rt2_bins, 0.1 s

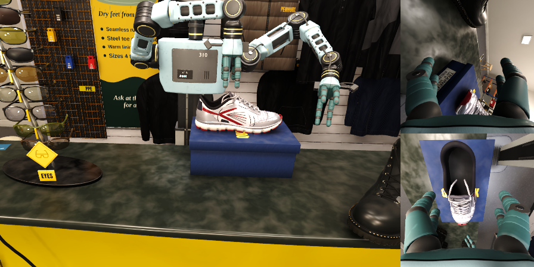R 389 132 294, 0 0 -100, -100 1 0, 110, tips 19 -63 131, 19 63 131, -19 63 131, -19 -63 131. L 432 459 204, 74 -27 -62, 57 -24 78, 112, tips 19 66 131, 19 -66 131, -19 -66 131, -19 66 131. Camera 1282 39 481, -92 0 -40, -1 100 3

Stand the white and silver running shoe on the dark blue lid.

0 125 124 132 128 128 128 3 128 128 128 128 128 128 128 128 128 128 128 128 128 128 128 128 128 128 0 128 128 128 128 128 128 128 128 128 128 128 128
